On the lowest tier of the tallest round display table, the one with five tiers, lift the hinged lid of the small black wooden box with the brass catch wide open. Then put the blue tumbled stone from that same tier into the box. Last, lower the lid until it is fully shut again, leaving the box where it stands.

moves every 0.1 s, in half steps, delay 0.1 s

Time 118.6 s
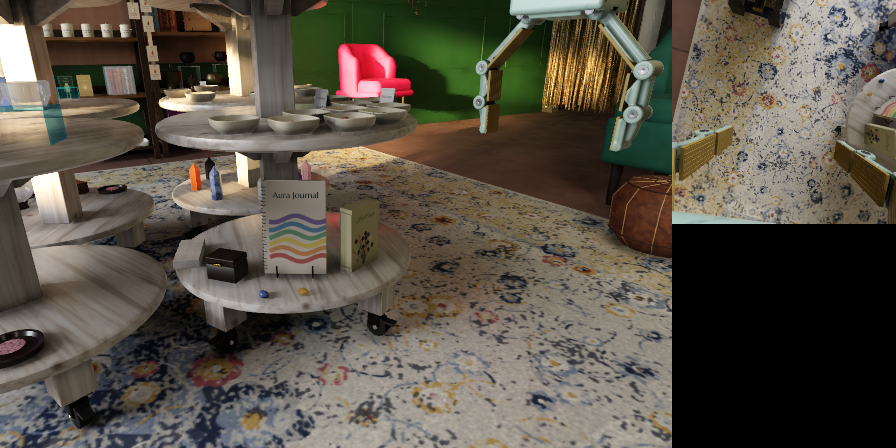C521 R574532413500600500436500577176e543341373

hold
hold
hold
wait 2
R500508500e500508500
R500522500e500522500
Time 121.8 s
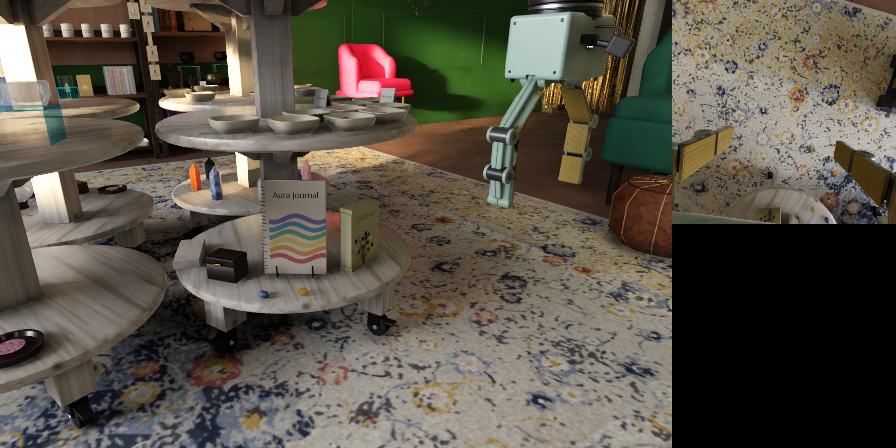C521 R571552413501600499424500435172e540361375

R442530499489474491469
R432532500486472488500
R429532500485470487475
R429532497485468487500
R429534494486466488474
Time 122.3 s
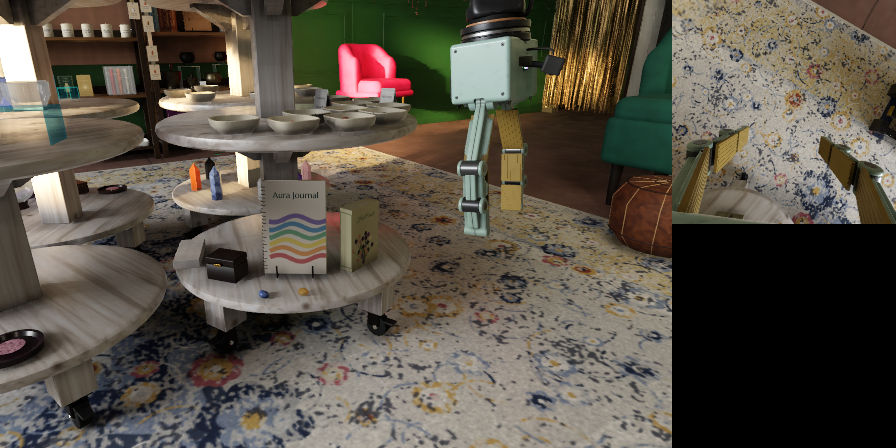C521 R555560413511599489443498418119e523367387

R428534495488466487500
R427532497488466487473
R427532497488466487500
R427532497491466487473
R426532502492466485500
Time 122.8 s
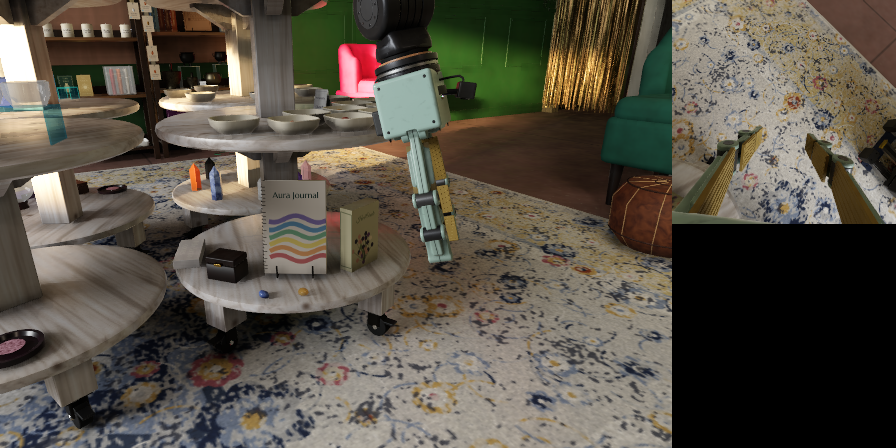C521 R535570411527595485473492404079e500375398

R425534507492466485473
R426534514495466486500
R427530518499466484474
R427530521502466485500
R428528525502466485476
